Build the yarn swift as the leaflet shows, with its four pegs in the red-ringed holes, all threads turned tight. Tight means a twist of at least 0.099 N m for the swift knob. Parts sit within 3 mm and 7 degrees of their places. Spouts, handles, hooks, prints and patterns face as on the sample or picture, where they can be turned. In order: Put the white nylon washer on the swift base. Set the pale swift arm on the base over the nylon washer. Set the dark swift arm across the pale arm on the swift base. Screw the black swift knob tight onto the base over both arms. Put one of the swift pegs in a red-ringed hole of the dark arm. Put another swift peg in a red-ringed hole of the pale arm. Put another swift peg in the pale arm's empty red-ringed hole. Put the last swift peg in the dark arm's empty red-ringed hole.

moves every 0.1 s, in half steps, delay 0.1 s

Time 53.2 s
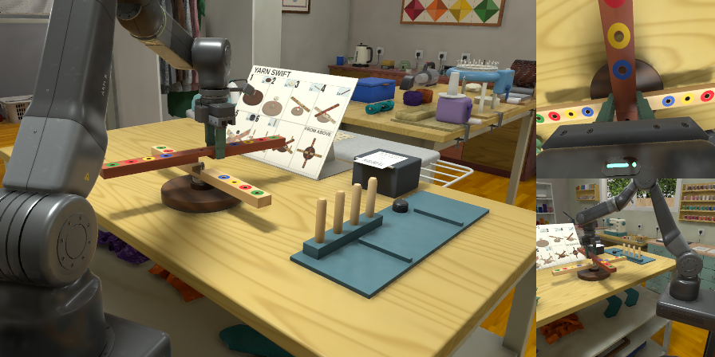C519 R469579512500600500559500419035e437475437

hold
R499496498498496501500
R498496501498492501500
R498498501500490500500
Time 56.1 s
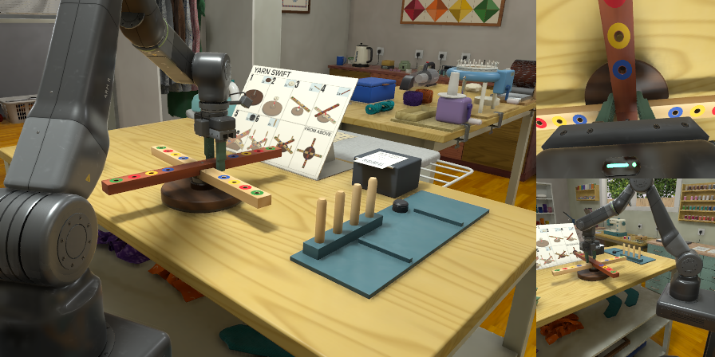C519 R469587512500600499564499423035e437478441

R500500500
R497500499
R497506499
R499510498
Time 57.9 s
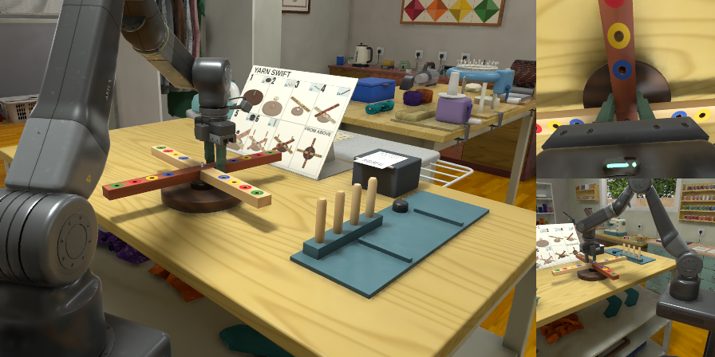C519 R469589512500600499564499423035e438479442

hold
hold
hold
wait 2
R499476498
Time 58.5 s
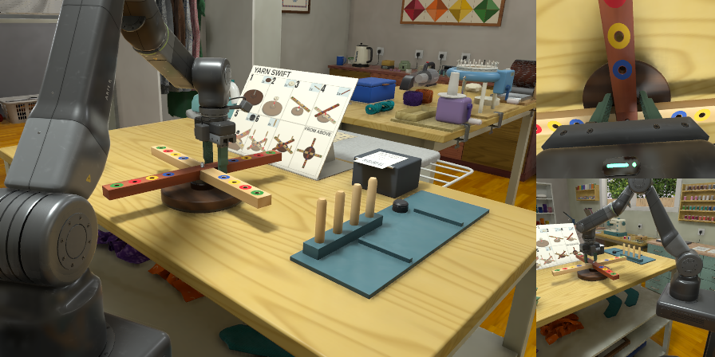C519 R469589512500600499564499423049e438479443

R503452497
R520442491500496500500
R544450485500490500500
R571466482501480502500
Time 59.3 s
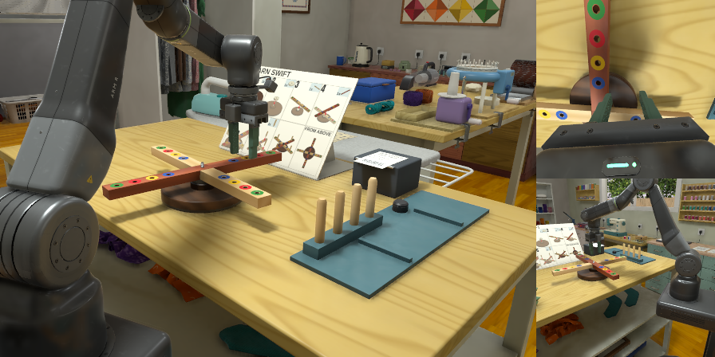C519 R491577507500600500581500441049e448477437

R584504476500462500500
R584506478501464497500
R584506478501464497500
R584506476500462500500
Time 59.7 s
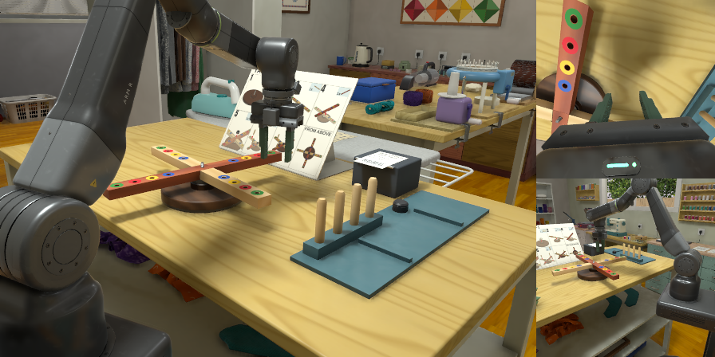C519 R508578503500600500593500463049e455480438

R584506478500462500500
R584506478499462498500
R583506479499464498500
R582508477502464499500
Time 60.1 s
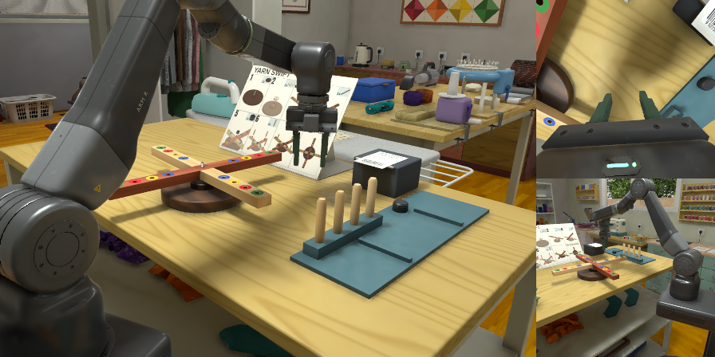C519 R527579498500600500600500491049e465485439

R584508476502462499500
R584506478500462500500
R583508479499464498500
R583510479499464498500
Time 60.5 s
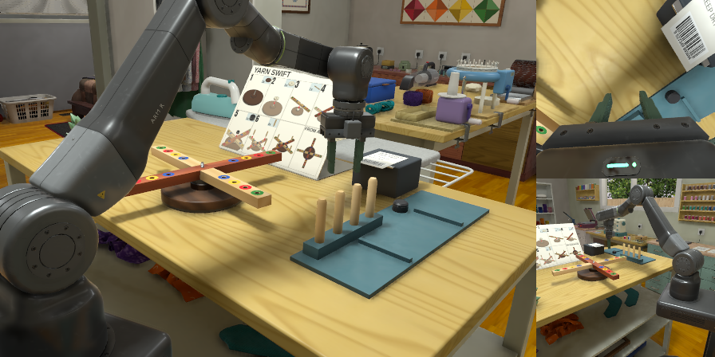C519 R546581494500600500598500520049e477492440

R582510477500464500500
R586514477502468499500
R586518477502474499500
R564522483499486498500
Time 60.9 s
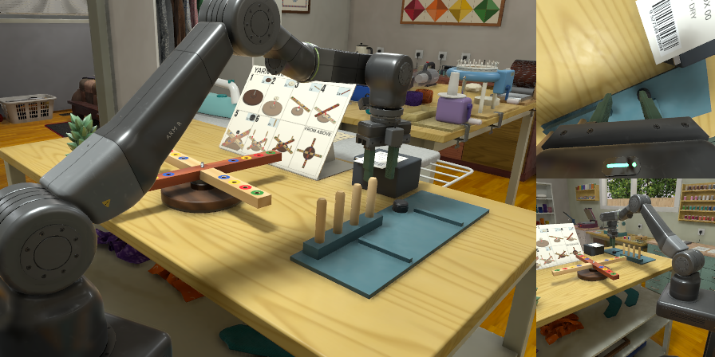C519 R565584489500600500589500545049e489503441

R537524490499496498500
R512512497
R501502497
hold
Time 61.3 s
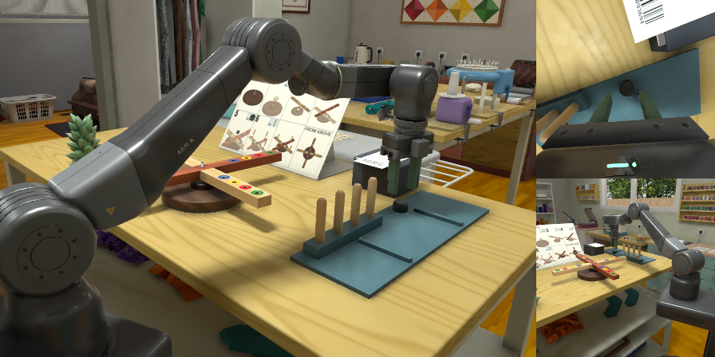C519 R575589487500600500586500551049e496512441

hold
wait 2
R496498500
R494498501
hold
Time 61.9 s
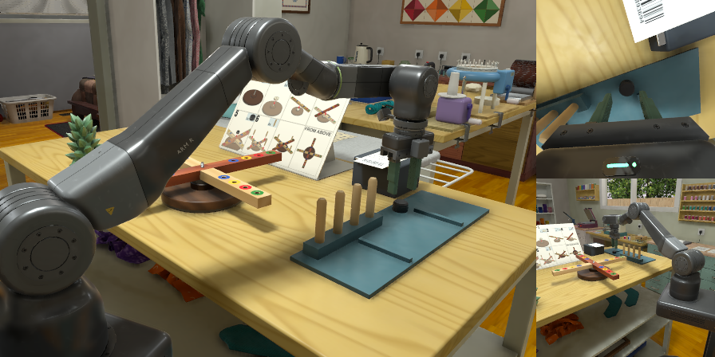C519 R575589487500600500586500551049e496512441

hold
hold
R502516499
R504534500
R504542498
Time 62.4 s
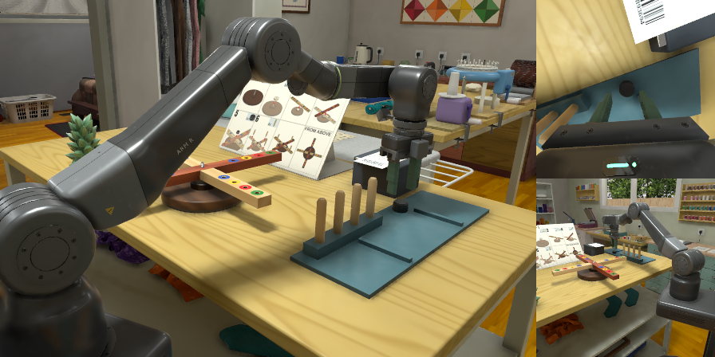C519 R575590487500600500586500551049e496512442

R499536498
R497526499
R497516499
R497508499
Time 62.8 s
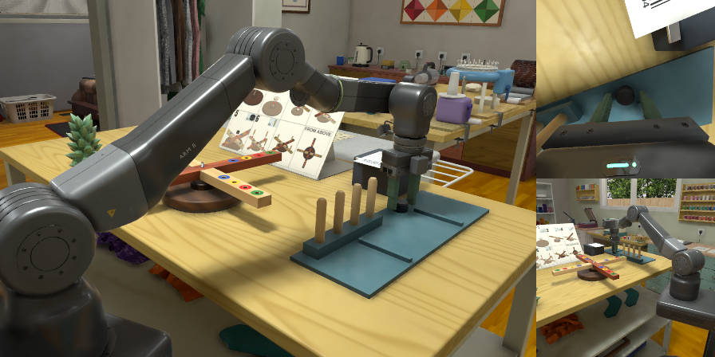C519 R576599487500600500586500551049e498516443

hold
hold
R497496499500498500474
hold
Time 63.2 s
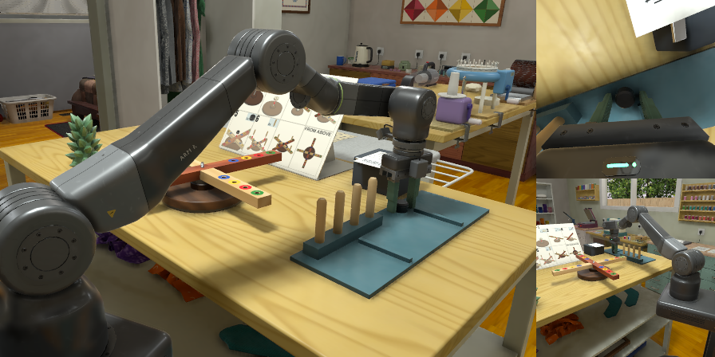C519 R576600487500600500586500551049e498516443

hold
hold
hold
hold
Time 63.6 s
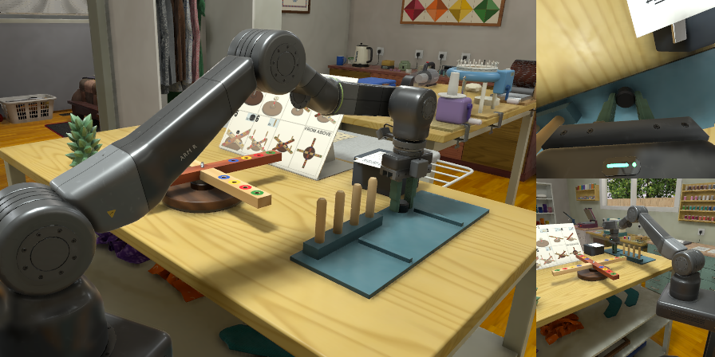C519 R576600487500600500586500551032e498516443

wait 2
R496474500
R491450500
R467438504502492499500
R440442509500482500500
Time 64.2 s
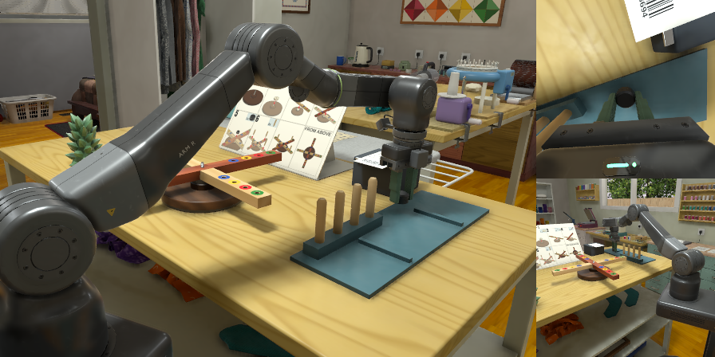C519 R575593487500600500585500552032e497514442

R416448513500466500500
R402460517500452500500
R395470516500442500500
R395476516498438501500
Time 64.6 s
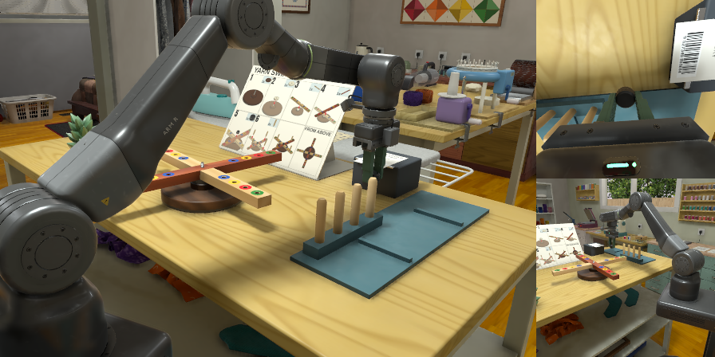C519 R556583490501600501566499575032e485499440

R395478516498438501500
R394480518500438500500
R392482517501438502500
R394484516501438502500
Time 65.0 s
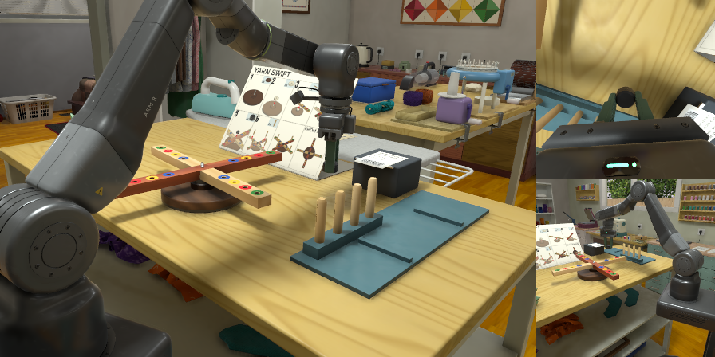C519 R533579494501600500524500597032e470487438

R394486516500438500500
R394486516500438500500
R394486516501440502500
R394488518501440502500
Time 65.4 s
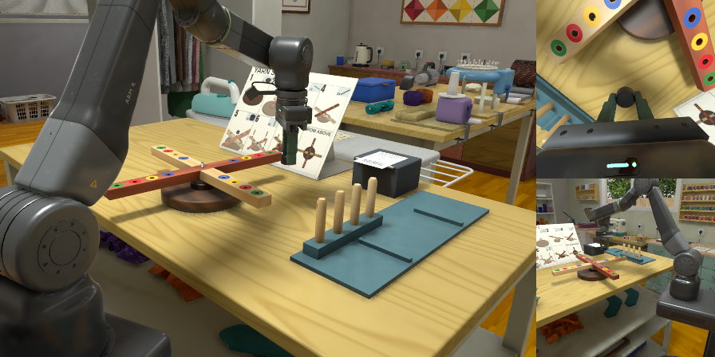C519 R510576498500600500476500597032e456479435

R394490518500438500500
R394492516500438500500
R394494516501438502500
R395496516501442502500
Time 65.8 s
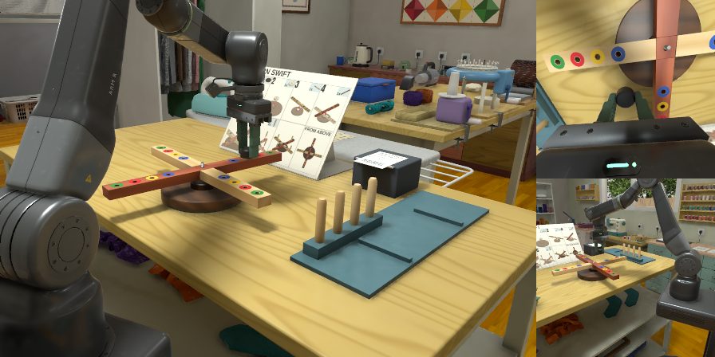C519 R483574503500600500429500571032e442473432

R400500516500454500500
R406506515500466500500
R430514509501482502500
R459518505501494502500
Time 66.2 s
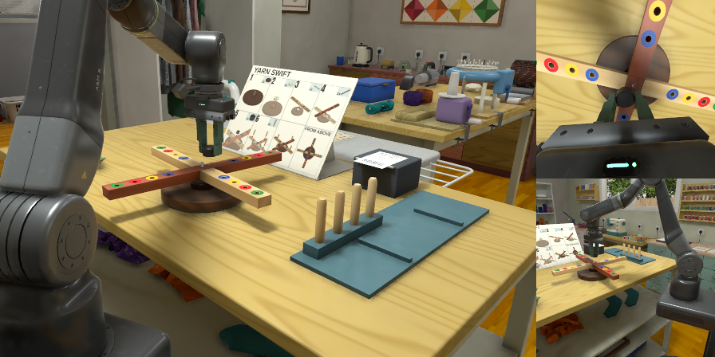C519 R465576506500600500413500550032e435472431

R483512501
hold
R500498496500500500500
hold
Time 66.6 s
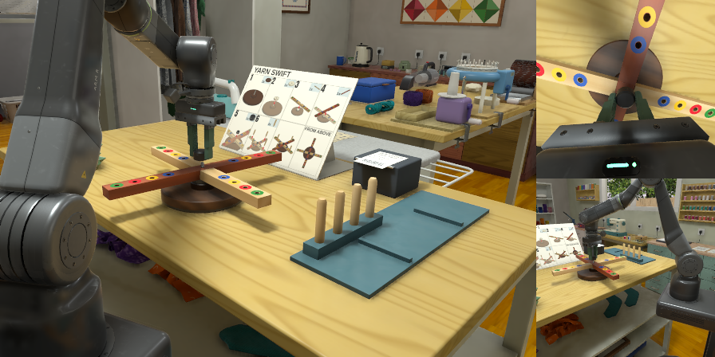C519 R461578507499600500413499549032e433472432

hold
hold
R502498499
hold
R501500497
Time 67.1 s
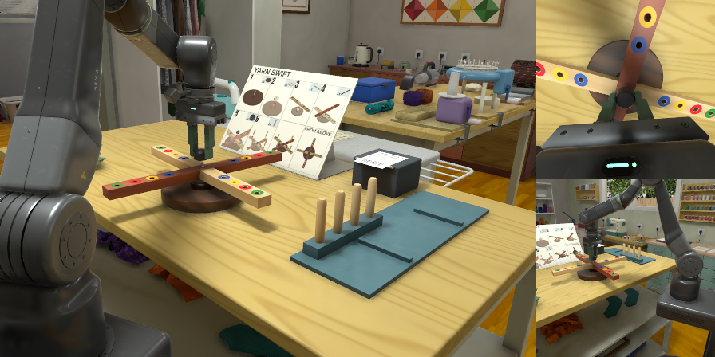C519 R462578507500600500413500549032e433472432

hold
R501498497
hold
R501500497
R501506497
R501510497
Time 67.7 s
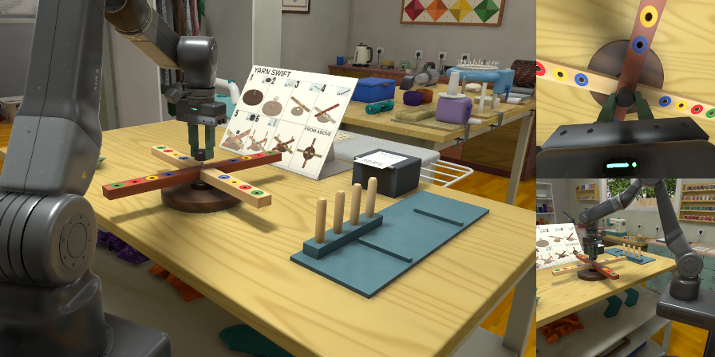C519 R462578507500600500413499549032e433472432

R499510498
R498510496
R498510496
R498510496
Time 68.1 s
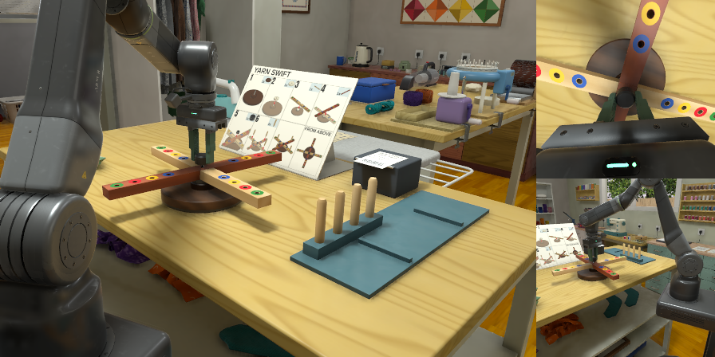C519 R462581507500600500413500549032e434473434

R498510496
R498512496
R499498498500500500500
hold
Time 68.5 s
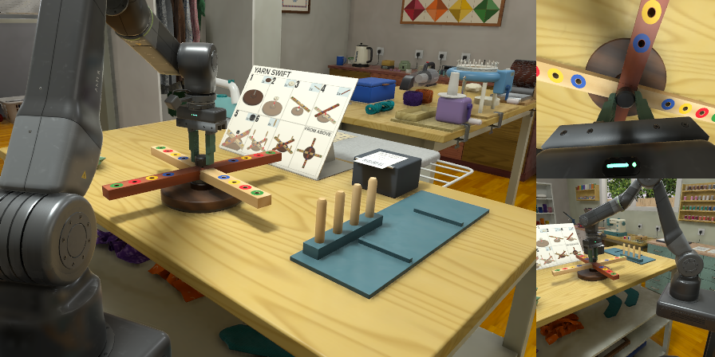C519 R462581507500600500413500549032e434473434

hold
hold
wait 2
R498498496501526502507
R499498498501556502500
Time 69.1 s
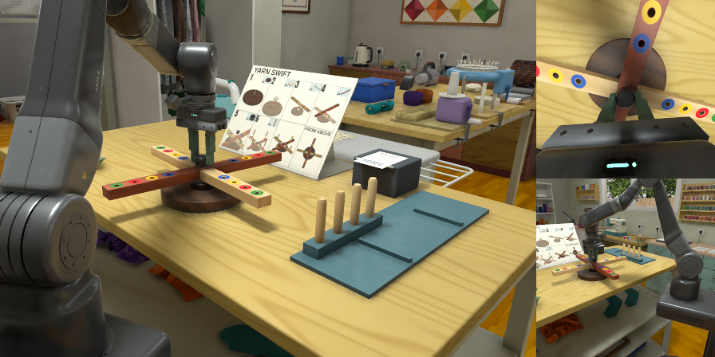C519 R462581507500600500414500551032e434473434

R499498498500580500500
R499498498500596500500
R499498498500604500500
R499498498502606499500
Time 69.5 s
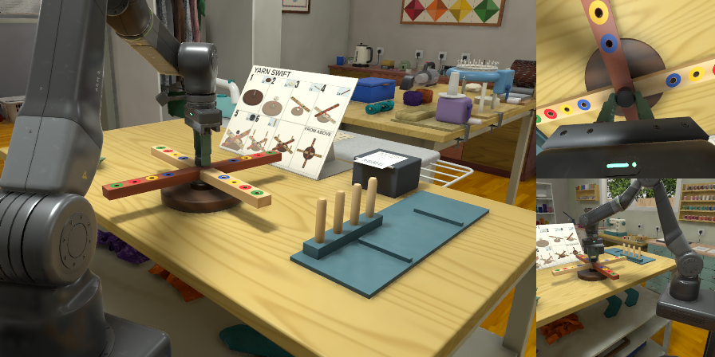C519 R462581507500600500462500593033e434473434

R499498498502606499500
R497498499500604500500
R497498499502604499500
R498498501502606499500
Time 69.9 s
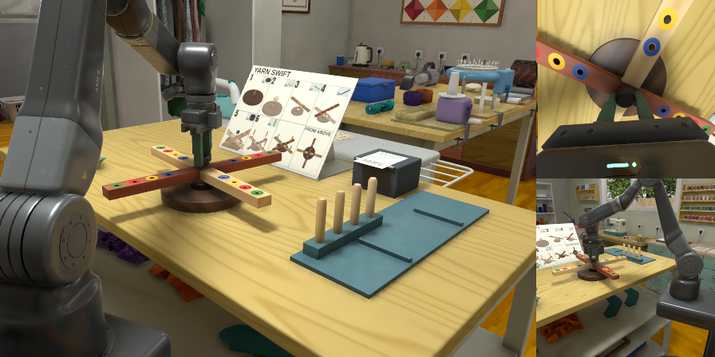C519 R462581506500600500541500591033e434473434

R498498501500606500500
R498498501502604499500
R498498501502604499500
R499498503502606499500
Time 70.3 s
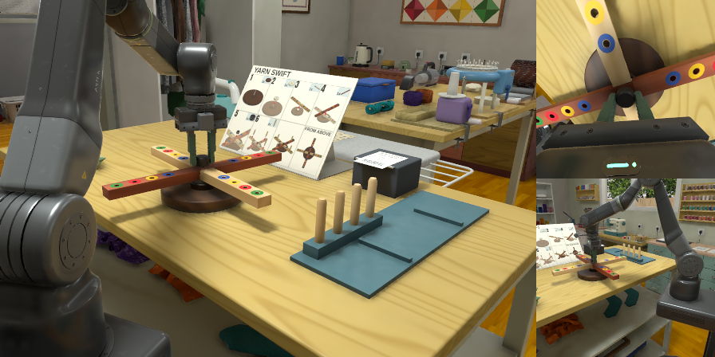C519 R462581506500600500594500534033e433473434

R501498502502606499500
R501498502502604499500
R501498502502604499500
R501498502499606498500
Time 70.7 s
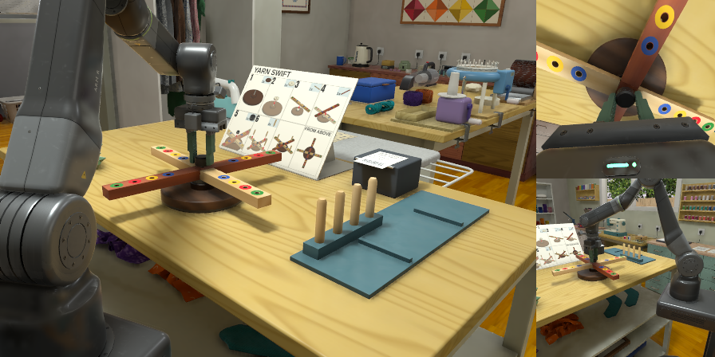C519 R462581506500600500590500456033e433473434

R501498502499606498500
R503498501501606497500
R503498501501604497500
R503498501499604498500
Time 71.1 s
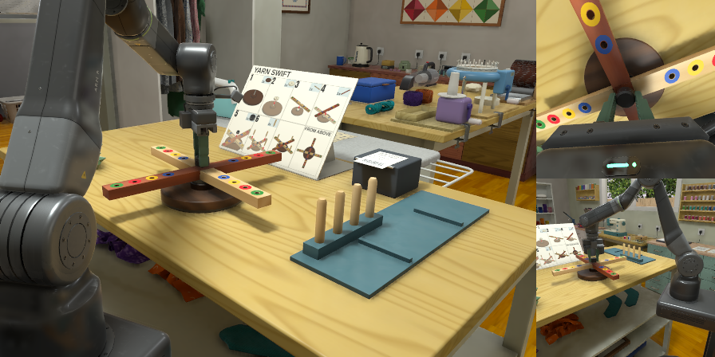C519 R461581506500600500530500404033e433473434

R502498499500606500500
R502498499500606500500
R502498499499604498500
R504498498500604500500
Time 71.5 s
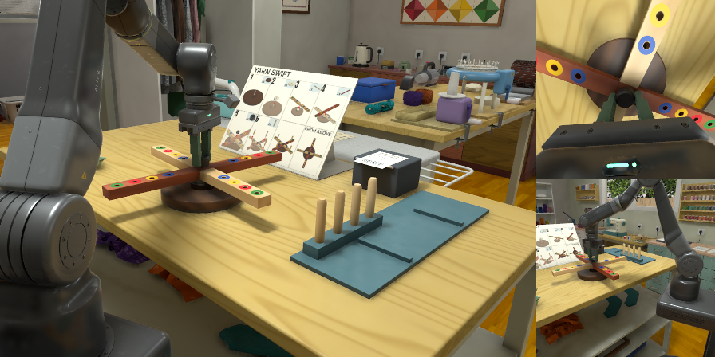C519 R461581507500600500443500418033e433473434

R504498498500606500500
R501498497500602500510
R501498497500588500509
R501498497500562500500
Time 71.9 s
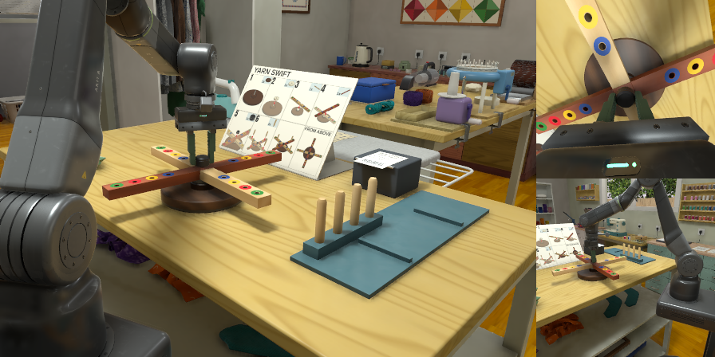C519 R462582507500600500404500471033e434473434

R501498497500510500500
R500498496500458500500
R498500496500420500500
R499500498500400500500
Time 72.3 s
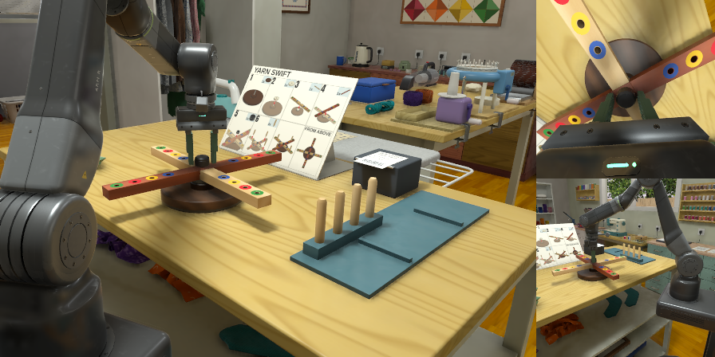C519 R462581507500600500406500466042e434473434

R499498498500394500500
R501498497500392500500
R500498496500392500500
R498500496500392500500
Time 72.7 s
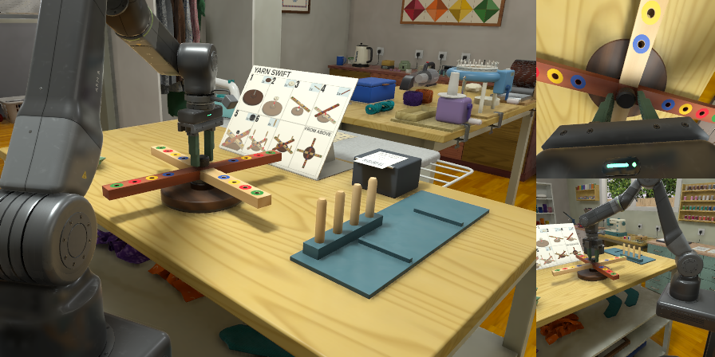C519 R462581507500600500469500405042e434473434

R499498498500392500500
R501498497500392500500
R501498497500392500500
R501500497500394500500
